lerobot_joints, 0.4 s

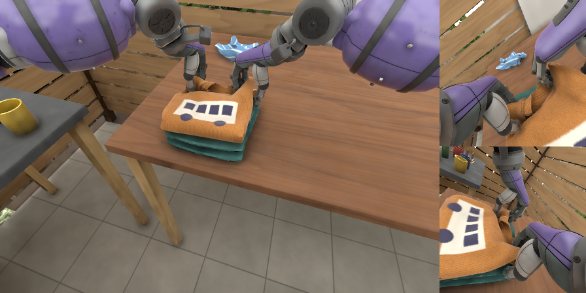R joints 122 38 -81 93 -103 59 -165, 625 -66 61, 3 2 -100, 75 66 3, 43, tips 15 19 125, 21 77 126, 4 76 125, -12 75 122. L joints 129 30 -90 86 66 -65 47, 662 58 64, 0 0 -100, -97 26 0, 40, tips 15 -20 124, 21 -74 126, 4 -76 126, -13 -75 123. Torso joints 250. Base. Head 0 49. Camera 209 0 349, 66 0 -75, 0 -100 0
{"right_j1.pos": 122.4, "right_j2.pos": 38.4, "right_j3.pos": -80.8, "right_j4.pos": 92.8, "right_j5.pos": -102.9, "right_j6.pos": 58.7, "right_j7.pos": -165.0, "right_grip.pos": 44, "right_thumb_x.pos": 14.9, "right_thumb_y.pos": 18.9, "right_thumb_z.pos": 124.9, "right_index_x.pos": 20.6, "right_index_y.pos": 76.6, "right_index_z.pos": 125.6, "right_middle_x.pos": 4.0, "right_middle_y.pos": 76.4, "right_middle_z.pos": 124.9, "right_ring_x.pos": -12.5, "right_ring_y.pos": 74.5, "right_ring_z.pos": 122.0, "left_j1.pos": 129.4, "left_j2.pos": 30.0, "left_j3.pos": -89.8, "left_j4.pos": 86.3, "left_j5.pos": 66.0, "left_j6.pos": -64.5, "left_j7.pos": 47.0, "left_grip.pos": 42, "left_thumb_x.pos": 14.9, "left_thumb_y.pos": -19.8, "left_thumb_z.pos": 124.1, "left_index_x.pos": 20.5, "left_index_y.pos": -73.9, "left_index_z.pos": 126.1, "left_middle_x.pos": 3.9, "left_middle_y.pos": -76.1, "left_middle_z.pos": 125.8, "left_ring_x.pos": -13.3, "left_ring_y.pos": -75.3, "left_ring_z.pos": 122.8, "t1.pos": 250.3, "forward.pos": 0.0, "left.pos": 0.0, "turn_left.pos": 0.0, "pan.pos": -0.1, "tilt.pos": 48.8}

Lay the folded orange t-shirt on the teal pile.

{"right_j1.pos": 122.3, "right_j2.pos": 39.1, "right_j3.pos": -80.8, "right_j4.pos": 93.9, "right_j5.pos": -103.0, "right_j6.pos": 58.8, "right_j7.pos": -164.5, "right_grip.pos": 58, "right_thumb_x.pos": 15.2, "right_thumb_y.pos": 13.2, "right_thumb_z.pos": 124.8, "right_index_x.pos": 21.7, "right_index_y.pos": 85.3, "right_index_z.pos": 125.3, "right_middle_x.pos": 3.9, "right_middle_y.pos": 84.8, "right_middle_z.pos": 124.9, "right_ring_x.pos": -12.6, "right_ring_y.pos": 80.1, "right_ring_z.pos": 121.4, "left_j1.pos": 129.2, "left_j2.pos": 29.6, "left_j3.pos": -89.8, "left_j4.pos": 85.6, "left_j5.pos": 65.9, "left_j6.pos": -64.2, "left_j7.pos": 46.8, "left_grip.pos": 61, "left_thumb_x.pos": 15.9, "left_thumb_y.pos": -6.8, "left_thumb_z.pos": 123.0, "left_index_x.pos": 20.9, "left_index_y.pos": -80.6, "left_index_z.pos": 124.9, "left_middle_x.pos": 3.9, "left_middle_y.pos": -79.1, "left_middle_z.pos": 124.8, "left_ring_x.pos": -12.3, "left_ring_y.pos": -80.3, "left_ring_z.pos": 121.8, "t1.pos": 250.3, "forward.pos": -0.1, "left.pos": -0.1, "turn_left.pos": 0.0, "pan.pos": -0.1, "tilt.pos": 48.7}
